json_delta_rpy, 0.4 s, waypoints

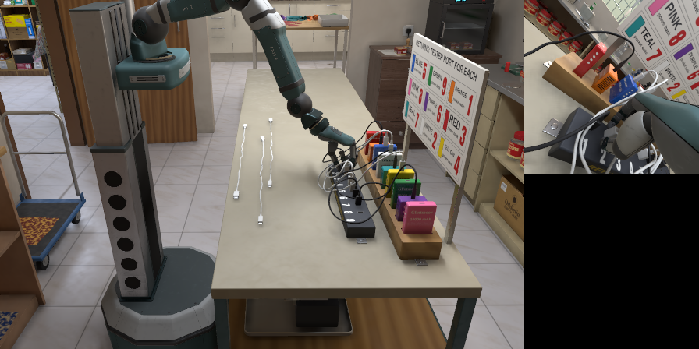R 666 -239 50, 13 -15 -98, 95 -26 17, 7, tips 14 33 123, 15 67 126, 6 44 69. Base. Camera 437 -1444 639, -2 89 -45, 100 1 -1

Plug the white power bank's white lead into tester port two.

{"arm": {"position": {"x": -0.1, "y": 4.0, "z": 6.0}, "rotation": {"roll": 0.2, "pitch": 0.3, "yaw": -0.1}, "grip": 0.24, "thumb": {"thumb_x": 4.1, "thumb_y": -14.7, "thumb_z": 2.2}, "index": {"index_x": -0.2, "index_y": 2.6, "index_z": -0.1}, "middle": {"middle_x": 0.0, "middle_y": 0.0, "middle_z": 8.0}}, "base": {"forward": 0.1, "left": 0.0, "turn_left": -0.1}}
